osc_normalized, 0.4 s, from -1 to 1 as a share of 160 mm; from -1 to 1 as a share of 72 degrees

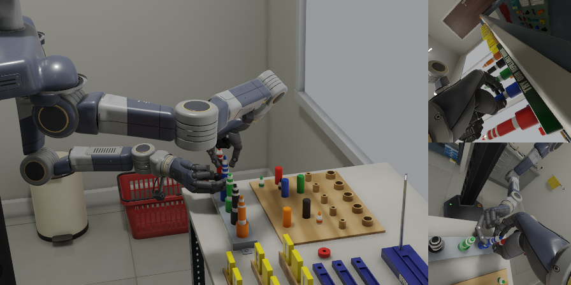R 495 -166 123, -1 0 -100, -74 67 1, 19, tips 14 30 124, 24 64 125, 6 64 126, -10 40 66, -22 39 59. L 488 -165 70, 94 -35 -5, 35 94 0, 12, tips 15 -33 124, 23 -60 125, 6 -61 125, -10 -43 56, -22 -41 51. Base. Camera -191 -1640 905, 37 83 -41, 91 -42 -4

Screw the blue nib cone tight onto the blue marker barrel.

[-0.001, -0.004, -0.002, 0.003, -0.001, 0.008, 0.60, 0.000, 0.000, 0.000, 0.000, 0.000, 0.000, 0.000, 0.000, 0.000, 0.000, 0.000, 0.000, 0.000, 0.000, 0.000, -0.003, -0.003, 0.001, 0.000, 0.000, 0.000, 0.99, 0.000, 0.000, 0.000, 0.000, 0.000, 0.000, 0.000, 0.000, 0.000, 0.000, 0.000, 0.000, 0.000, 0.000, 0.000, 0.000, 0.000, 0.000]
